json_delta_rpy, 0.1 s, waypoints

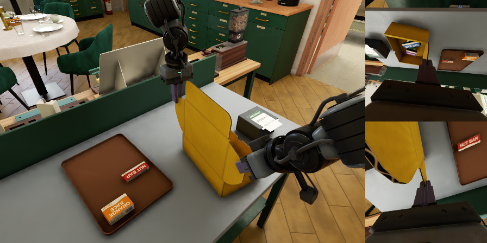R 431 -51 207, 0 0 -100, 100 -1 0, 2. L 430 287 203, 1 -57 -82, 100 1 0, 2. Base. Camera 735 526 628, -38 -68 -63, -87 49 0

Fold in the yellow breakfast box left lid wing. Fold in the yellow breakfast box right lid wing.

{"right": {"position": {"x": -14.1, "y": 1.5, "z": 0.0}, "rotation": {"roll": 0.0, "pitch": -0.1, "yaw": -13.4}, "grip": 0.05}, "left": {"position": {"x": -14.6, "y": -1.8, "z": 0.1}, "rotation": {"roll": 0.0, "pitch": -0.1, "yaw": 13.8}, "grip": 0.05}, "base": {"forward": -0.2, "left": 0.6, "turn_left": 0.0}}
